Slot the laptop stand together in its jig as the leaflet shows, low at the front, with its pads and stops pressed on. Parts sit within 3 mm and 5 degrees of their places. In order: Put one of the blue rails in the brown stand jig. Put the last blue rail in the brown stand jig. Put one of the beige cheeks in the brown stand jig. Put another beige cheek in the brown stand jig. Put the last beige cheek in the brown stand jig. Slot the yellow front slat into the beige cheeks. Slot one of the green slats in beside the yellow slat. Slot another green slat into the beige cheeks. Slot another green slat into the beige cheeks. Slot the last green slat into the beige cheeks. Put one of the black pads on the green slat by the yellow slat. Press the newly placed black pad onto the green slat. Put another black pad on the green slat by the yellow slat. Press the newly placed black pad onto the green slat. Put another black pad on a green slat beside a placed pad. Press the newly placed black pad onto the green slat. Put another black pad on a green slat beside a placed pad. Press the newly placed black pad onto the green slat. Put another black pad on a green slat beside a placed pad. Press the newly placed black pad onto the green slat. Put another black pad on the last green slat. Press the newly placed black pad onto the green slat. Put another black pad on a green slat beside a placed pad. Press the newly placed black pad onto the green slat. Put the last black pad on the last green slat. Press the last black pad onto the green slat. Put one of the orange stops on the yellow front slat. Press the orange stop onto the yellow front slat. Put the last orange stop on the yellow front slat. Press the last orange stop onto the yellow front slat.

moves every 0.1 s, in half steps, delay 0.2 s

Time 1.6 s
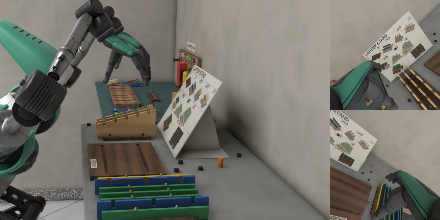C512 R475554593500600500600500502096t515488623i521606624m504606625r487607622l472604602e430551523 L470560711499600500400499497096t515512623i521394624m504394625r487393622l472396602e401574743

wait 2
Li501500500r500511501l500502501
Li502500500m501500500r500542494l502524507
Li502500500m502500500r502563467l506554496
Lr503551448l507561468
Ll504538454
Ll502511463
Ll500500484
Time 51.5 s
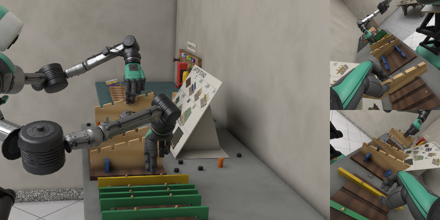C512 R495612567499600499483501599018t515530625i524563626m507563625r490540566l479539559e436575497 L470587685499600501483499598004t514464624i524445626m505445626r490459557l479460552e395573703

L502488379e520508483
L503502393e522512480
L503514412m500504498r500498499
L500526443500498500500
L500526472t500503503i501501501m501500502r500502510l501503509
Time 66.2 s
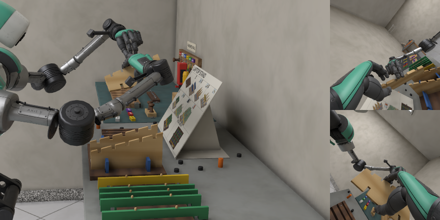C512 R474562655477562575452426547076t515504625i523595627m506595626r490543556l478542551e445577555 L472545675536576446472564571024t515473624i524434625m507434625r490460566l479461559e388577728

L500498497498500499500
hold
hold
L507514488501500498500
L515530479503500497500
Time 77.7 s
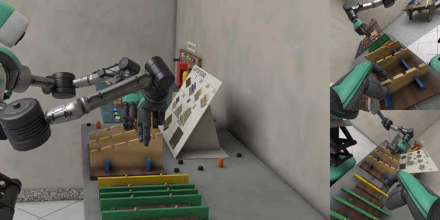C512 R490586552499600499483500598018t515530624i523563626m506564625r490540566l478539560e425565505 L471602648498600492480507598013t514469624i524441626m505441625r490458556l478459551e403582715

L500486500t501503500i500494499m501495500r500501506l501501503
L500462500i500496500r500500504
L500442500m500496500r500500503l500500502
L499438502r500500502
L499452502r500500502l500500502
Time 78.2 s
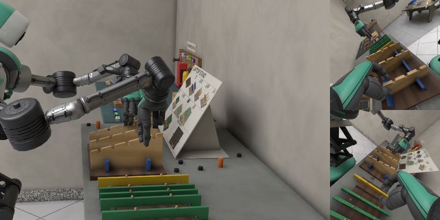C512 R491586552499600499483500598018t515530624i523563626m506564625r490540566l478539560e425565505 L471595648498600492480508598021t515471624i524435625m506435625r490459563l479460556e404580715

L500474500l500500502
Lr500501501
Lr500501501
Ll501500501
Lr500500501 B499496504
B497486513
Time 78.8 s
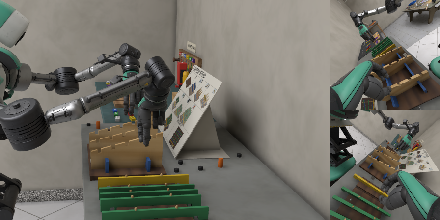C512 R491586552498600499483500598018t515530624i523563626m506564625r490540566l478539560e425565505 L471589648498600492480507598022t515471624i524435625m506435625r490460565l478461559e405577714

B495474525
L498498493 B494466533
B494467532
B496477522
hold
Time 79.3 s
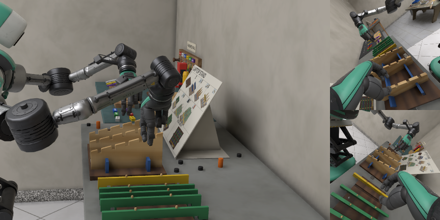C512 R494586552499600499475500597018t515530624i523563626m506564625r490540566l478539560e433565500 L468589646499600492473507596022t515471624i524435625m506435625r490460566l479461559e396577707

hold
hold
hold
hold
hold
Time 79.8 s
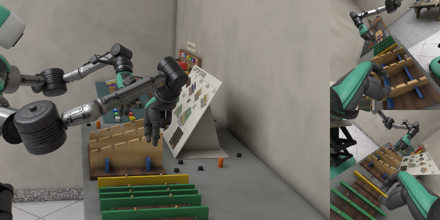C512 R496586553499600499473501596018t515530624i523563626m506564625r490540566l478539560e435565500 L467589647499600492471508595022t515471624i524435625m506435625r490460566l479461559e395577705

hold
hold
hold
hold
R499522523500504500500 L498492527503502500500t500499500i500501500m500501500
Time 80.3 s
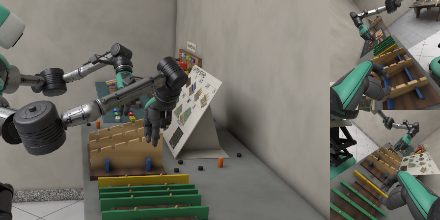C512 R496586552499600499473500596018t515530624i523563626m506564625r490540566l478539560e435565499 L467589646499600492471507595022t515471624i524435625m506435625r490460566l479461559e395577705

R499548548500508500500 L498486558t500497500
R498578568500510500500 L498482587503504500500t500492498i499504499m500504499r500500498l500500498
R498594571500512500500 L498482600504506501500t500499500i500501500m500501500r500500499l500501500
R499596551500510500500 L496480608506508499500t500494498i499504499m500504499r500500499l500500499
R500580526501508498500 L496482614506506499500t500501500i500499500m500501500r500500501l500500501
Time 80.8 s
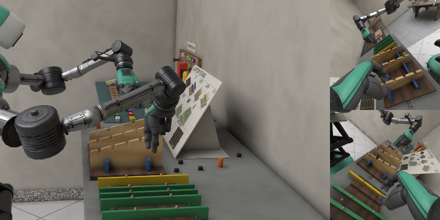C512 R495598562498600499478501598018t515530624i523563626m506564625r490540566l478539560e435570500 L466586659499600494473506596015t515467623i523437625m506437625r490460565l479461559e392575708

R499546507 L496486614507506501500t500503501m500499500e490472512
L496492608507508501500m500498501
R500500500 L496502593506508499500i500499501
L497514576506506499500
L500530544
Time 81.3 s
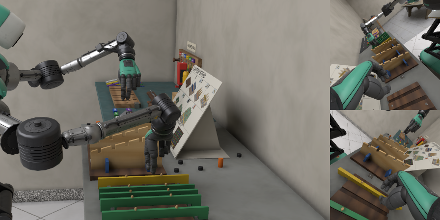C512 R495612567499600499483500599018t515530624i523563626m506564625r490540566l478539560e434574500 L465583687499600498480502598017t515469624i523437625m506437625r490460566l478461559e390570711

L499540517503502500500
L499530502
L498512499
hold
hold
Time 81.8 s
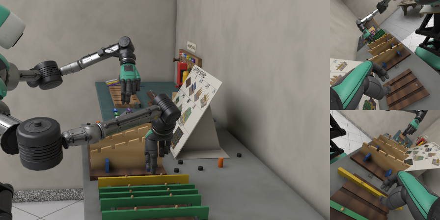C512 R495612567499600499483500599018t515530624i523563626m506564625r490540566l478539560e434574500 L465590695499600500482500598018t515469624i523436626m506437625r490460566l478461559e388572711

hold
hold
R500510500
R500522500e497500497
R498530499
R500530497t500502500i500496500m500497500
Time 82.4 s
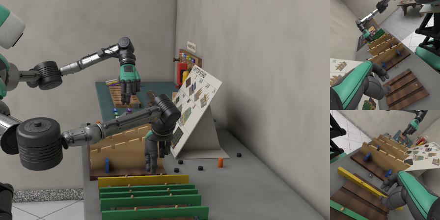C512 R495614567499600499483500598018t515530624i523563626m506564625r490540566l478539560e434574500 L465590695499600500482500598018t515469624i523436626m506437625r490460566l478461559e388572711

R498526499t500505500i500494500m500495500
R500516500i500494500m500495500
Rt500504500i500494500m500495500
Rt500504500i500494500m500495500
Rt500504500i500498499m500495500
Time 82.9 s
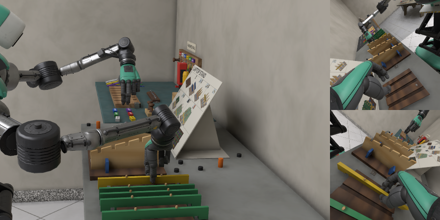C512 R495619567499600499483500598008t515535624i523557626m506558625r490540566l478539560e434575499 L465590695499600500482500598018t515469624i523436626m506437625r490460566l478461559e388572711

Rt500502499i500496498m500499499
Rt501506498i499495498m500498498r500500499l501500498
Rt501509497i499494498m500497498r500500497
Rl501500497
R500496500500502500500i499494498r500500497
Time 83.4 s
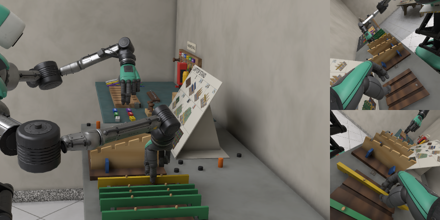C512 R495619567499600499483500599006t515535624i524555626m506556625r490540565l479539559e434575499 L465590695499600500482500598018t515469624i523436626m506437625r490460566l478461559e388572711

R500474500r500500497l500500497
R497448503500506500500r500500497
R480428515500524500500
R461424528500544500500r500501497l501501498
R443424541502556501500
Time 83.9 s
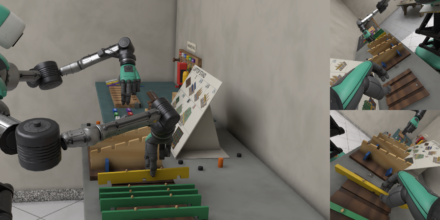C512 R494611568499600499490501600005t515535624i524555626m506556625r490540560l479539555e433573498 L465590695499600500482500598018t515469624i523436626m506437625r490460566l478461559e388572711

R431430552500560503500
R426440564500560503500r500501498l500501498
R424452569502558504500e492474491
R424462572503558503500
R426470574503560503500r499501499l500500499
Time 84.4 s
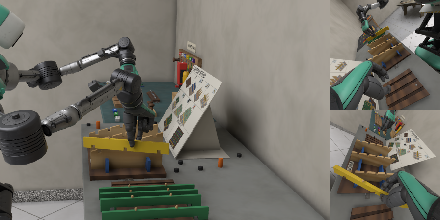C512 R477594582498600500540501592005t515535624i524555626m506556625r490541557l479541552e427567491 L465590695499600500482500598018t515469624i523436626m506437625r490460566l478461559e388572711

R429480576503560503500
R433486577502560504500
R439494574502560504500
R445500569503560503500
R453510560502558501500e557484594
